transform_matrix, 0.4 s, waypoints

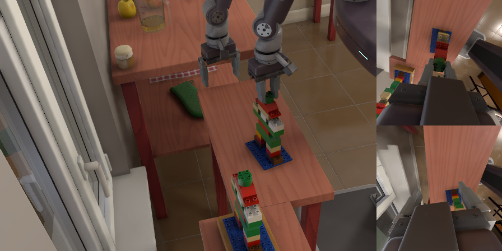R 479 -171 952, 0 0 -100, -98 -21 0, 94. L 379 3 985, 0 0 -100, -98 -21 0, 29. Base. Camera 656 958 1759, -3 -75 -65, -98 15 -12
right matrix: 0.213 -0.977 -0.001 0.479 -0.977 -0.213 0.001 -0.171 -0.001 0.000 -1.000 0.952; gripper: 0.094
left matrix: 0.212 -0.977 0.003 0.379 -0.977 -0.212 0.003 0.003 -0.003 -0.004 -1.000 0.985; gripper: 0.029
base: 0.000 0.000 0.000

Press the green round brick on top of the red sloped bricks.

right matrix: 0.213 -0.977 -0.001 0.479 -0.977 -0.213 0.001 -0.170 -0.001 0.000 -1.000 0.952
left matrix: 0.212 -0.977 0.002 0.378 -0.977 -0.212 0.004 0.002 -0.003 -0.003 -1.000 0.985; gripper: 0.063
